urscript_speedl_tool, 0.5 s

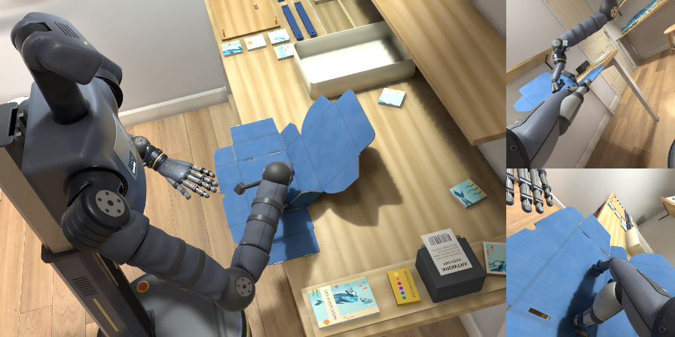R -81 1233 986, 14 99 4, -17 -1 99, 86, tips 15 -4 124, 24 98 125, 7 96 125, -10 40 66, -21 39 60. L -348 1286 1032, 42 87 -26, -74 49 46, 28, tips 56 -104 74, 26 -139 102, 5 -153 102, -18 -143 101, -40 -123 85. Base. Camera 2030, -10 75 66, 99 13 0

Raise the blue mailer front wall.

speedl(in_tool([0.000, 0.000, 0.000, 0.00, 0.00, 0.00]), a=5) # right
rq_move(66) # right
set_thumb([0.000, 0.003, -0.001]) # right
set_index([0.000, -0.002, 0.002]) # right
set_middle([0.000, 0.000, 0.000]) # right
set_ring([0.000, 0.000, 0.000]) # right
set_little([0.000, 0.000, 0.000]) # right
speedl(in_tool([0.045, 0.040, 0.084, 0.15, 0.04, 0.08]), a=5) # left
rq_move(182) # left
set_thumb([0.000, 0.000, 0.000]) # left
set_index([-0.001, -0.004, -0.004]) # left
set_middle([0.000, 0.000, 0.000]) # left
set_ring([0.001, 0.000, 0.000]) # left
set_little([0.000, 0.000, 0.000]) # left
set_base([0.000, 0.000, 0.000])
